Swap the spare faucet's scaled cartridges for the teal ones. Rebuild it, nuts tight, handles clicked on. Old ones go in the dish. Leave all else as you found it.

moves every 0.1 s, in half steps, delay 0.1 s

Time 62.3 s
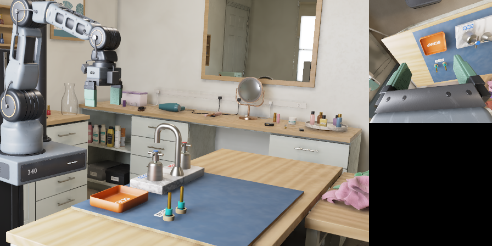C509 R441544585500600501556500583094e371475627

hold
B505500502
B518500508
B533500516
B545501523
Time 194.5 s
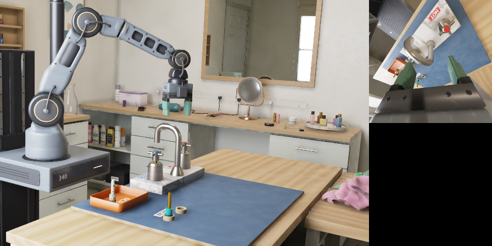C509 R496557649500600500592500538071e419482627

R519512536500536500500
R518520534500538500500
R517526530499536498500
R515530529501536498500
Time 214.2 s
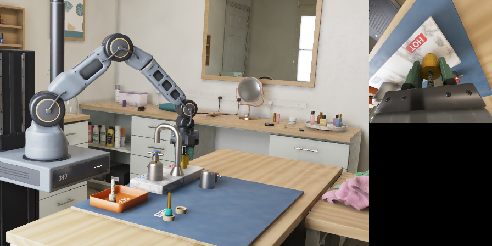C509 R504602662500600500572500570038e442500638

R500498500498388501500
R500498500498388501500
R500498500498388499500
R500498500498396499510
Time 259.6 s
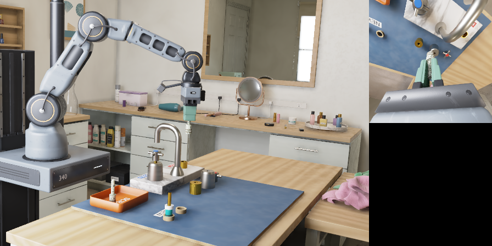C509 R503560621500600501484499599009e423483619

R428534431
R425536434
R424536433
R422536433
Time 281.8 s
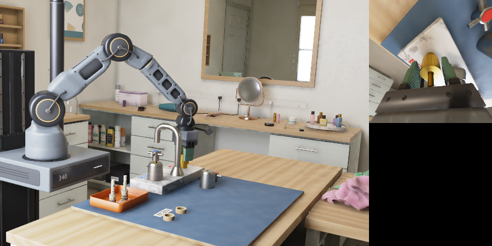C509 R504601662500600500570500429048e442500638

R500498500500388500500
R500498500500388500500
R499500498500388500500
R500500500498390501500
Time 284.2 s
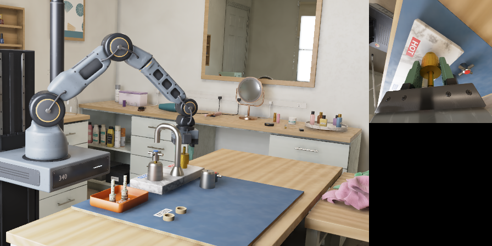C509 R504601662499600500600501501039e442500638

R500502500501614498500
R500502500499612498500
R500502500500604500510
R500500500500566500508
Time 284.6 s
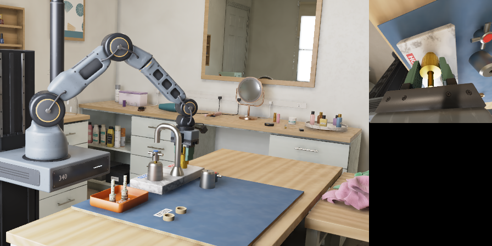C509 R504601662500600500569500427039e442500638

R500500500499518498500
R500500500499460498500
R500500500500414500500
R500500500500392500500
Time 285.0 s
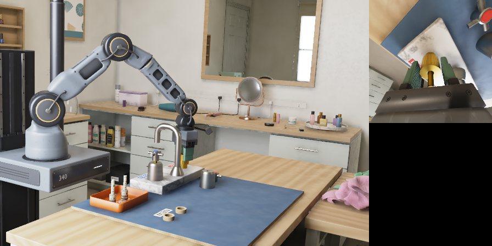C509 R504601662500600500570500429048e441500638

R502500499500388500500
R500500500500390500500
R500500500498388501500
R499500498498390501500
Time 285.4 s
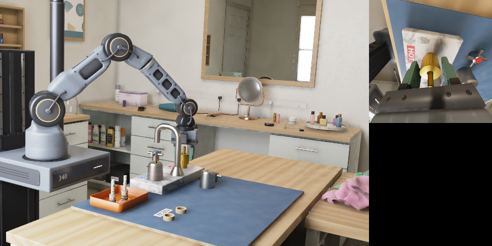C509 R504601662500600500600500504047e442500638

R500500500500388500500
R500500500500388500500
R500500500500388500500
R500500500500390500500
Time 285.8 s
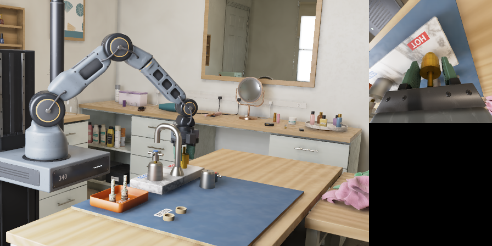C509 R504601662500600500564500576047e442500638

R499500498500388500500
R499500498500388500500
R500500500500396500460
R500500500498434501460
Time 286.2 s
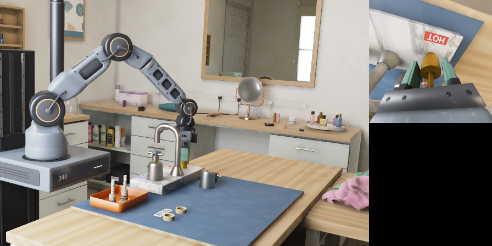C509 R504601662500600500487500599047e442500638

R500500500498482501460
R500500500500542500500
R500500500502588499500
R500500500502606499460
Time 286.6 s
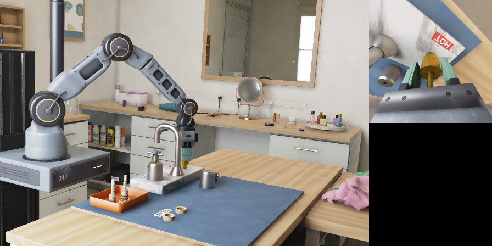C509 R504601662500600500490500599040e442500638

R500500500500612500500
R500500500500612500500
R500500500502612499500
R500500500502612499500
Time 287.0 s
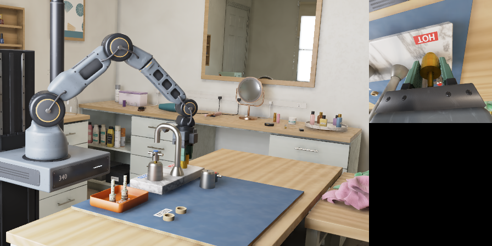C509 R504601662500600500567500575039e442500638

R500500500500612500500
R500500500502612499500
R500500500501610498500
R500500500499612498500
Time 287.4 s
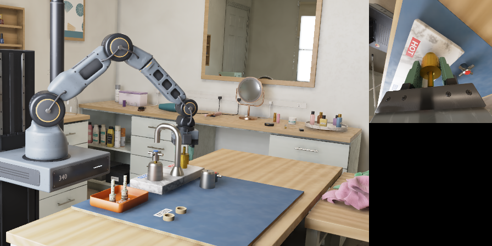C509 R504601662500600500600500501039e442500638

R500500500499612498500
R500500500499614498500
R500500500499606498500
R500500500499566498500
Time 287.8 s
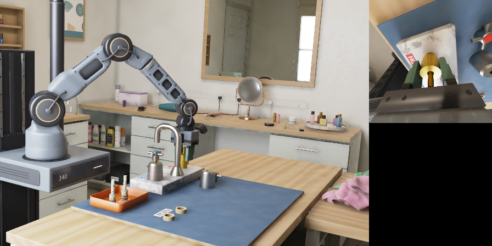C509 R504601662499600500568500426039e442500638

hold
hold
hold
R500498500499500498510
R500498500499494498508
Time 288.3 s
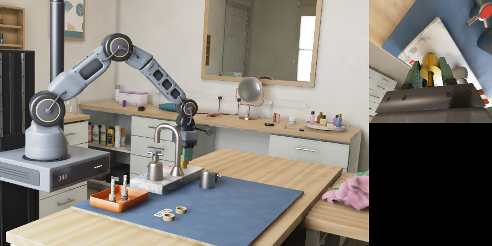C509 R504601662500600500553500415039e442500638

R500498500499456498500
R500498500499412498500
R500500500500392500500
R500500500500388500500
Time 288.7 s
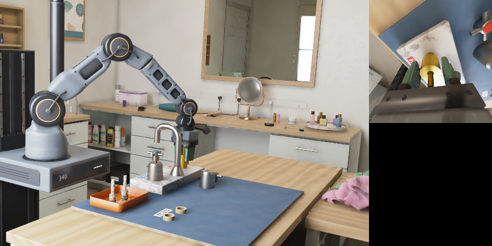C509 R504601662500600500583500445047e442500638

R502500499500388500500
R499500498500388500500
R499500498500390500500
R500500500500390500500
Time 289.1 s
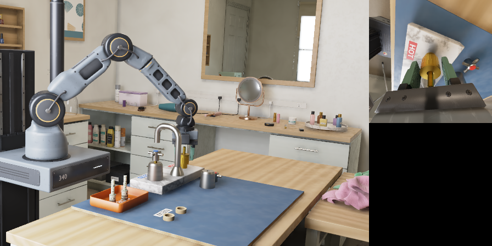C509 R504601662500600500597500525047e442500638

R500500500499388498500
R500500500498390499500
R500500500498388501500
R500500500499388502500
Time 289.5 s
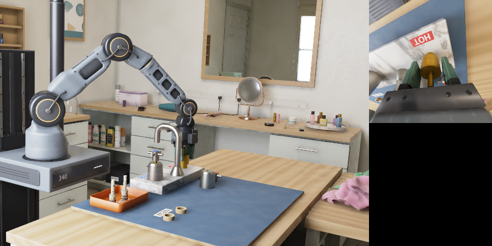C509 R504601662500600500547500588047e442500638

R500500500500388500500
R500500500500396500460
R500500500500436500460
R500500500500482500460
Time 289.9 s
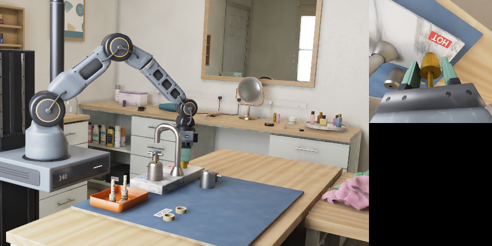C509 R504601662500600500472500596047e442500638

R499500498500542500500
R500498500500588500461
R500500500500608500500
R500500500500610500500
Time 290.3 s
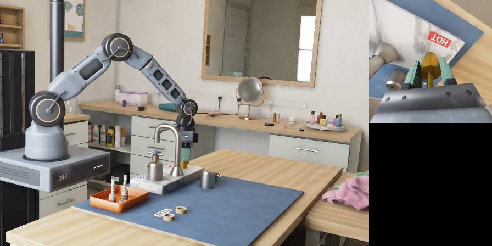C509 R504601662500600500510500599039e442500638

R500500500500612500500
R500500500502612499500
R500500500502612499500
R500500500502612499500
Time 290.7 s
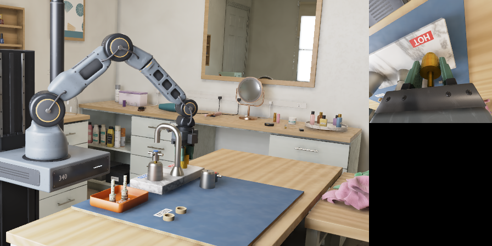C509 R504601662500600500581500559039e442500638

R500500500502610499500
R500500500500612500500
R500500500499612498500
R500500500499612498500
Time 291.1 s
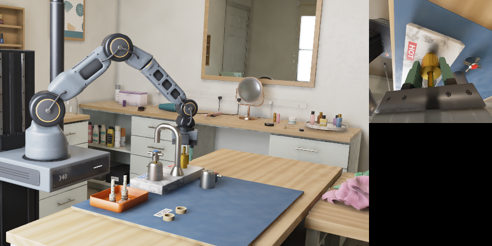C509 R504601662499600500598501480039e442500638

R500500500499612498500
R500500500499604498510
R500500500499568498509
R500498500499516498500
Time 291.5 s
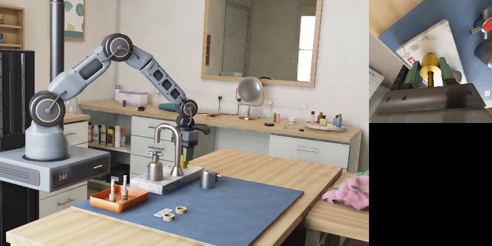C509 R504601662500600500556500417039e442500638

R500500500500458500500
R500500500500412500500
R502500499500392500500
R500500500500390500500
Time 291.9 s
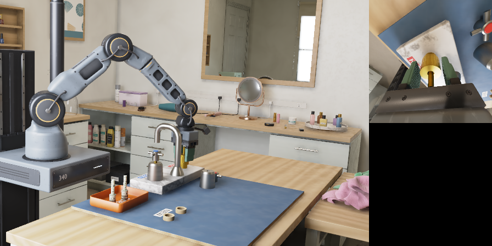C509 R504601662500600500584500445048e442500638

R500500500500388500500
R500500500500388500500
R500500500500390500500
R500500500500388500500
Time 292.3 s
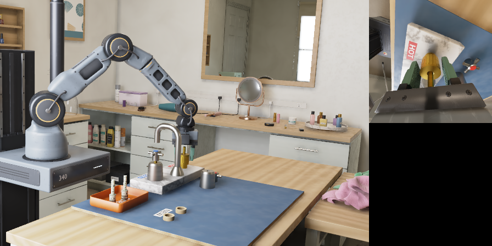C509 R504601662500600500597500525048e442500638

R500500500500388500500
R499498498499388498500
R499500498499388498500
R500500500498388501500
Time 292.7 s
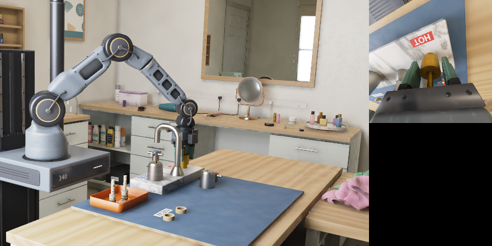C509 R504601662500600500546499589048e441500638

R500500500498390501500
R500500500500396500460
R500500500500436500460
R500500500500484500460
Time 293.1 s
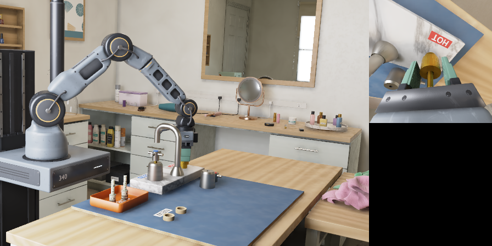C509 R504601662500600500472500596048e442500638

R500500500500542500500
R500500500500586500460
R500500500500608500500
R500500500500610500500
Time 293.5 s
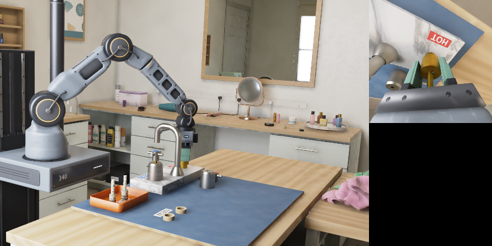C509 R504601662500600500510500599039e442500638

R500500500500612500500
R500500500502612499500
R500500500502610499500
R500500500502612499500
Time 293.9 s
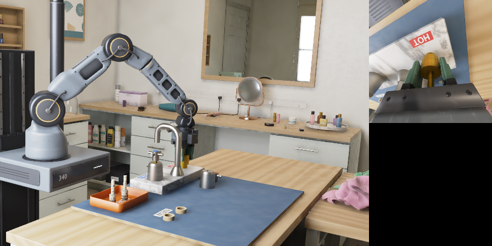C509 R504602662500600500580500560039e442500638

R500500500502614499500
R500500500502612499500
R500500500502612499500
R500500500501612498500
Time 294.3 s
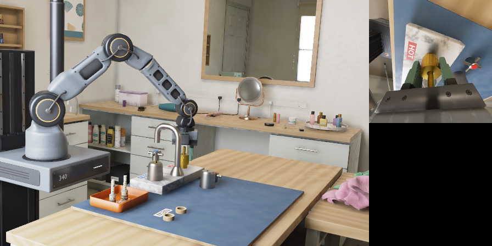C509 R504602662499600500598501480039e442500638

R500500500499610498500
R500500500499604498500
R500500500499564498500
R500500500499524498500
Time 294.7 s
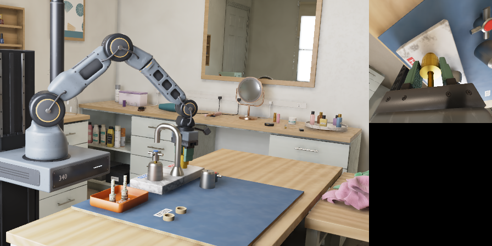C509 R504602662500600500556500417039e442500638

hold
hold
R500498500499500498510
R500498500499492498508
